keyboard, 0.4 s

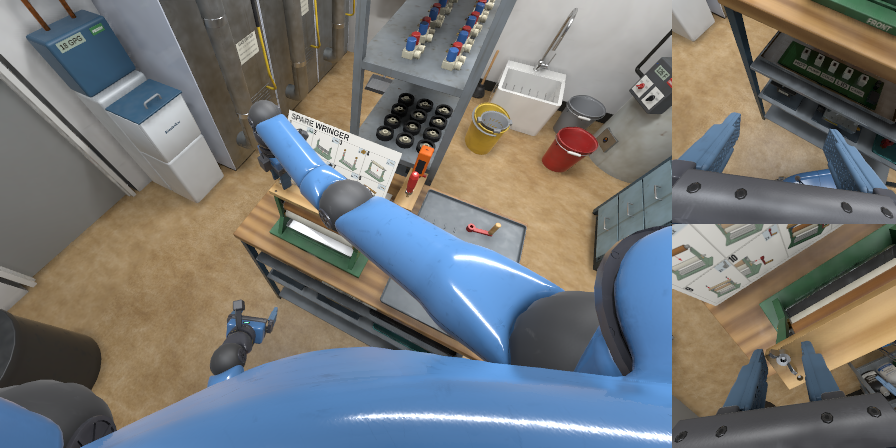R -164 652 542, 0 100 0, 66 0 -75, 40. L -239 861 202, 2 74 67, 99 8 -11, 94. Base. Camera 1748, 0 86 51, 100 0 0

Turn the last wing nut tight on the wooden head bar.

R> x40
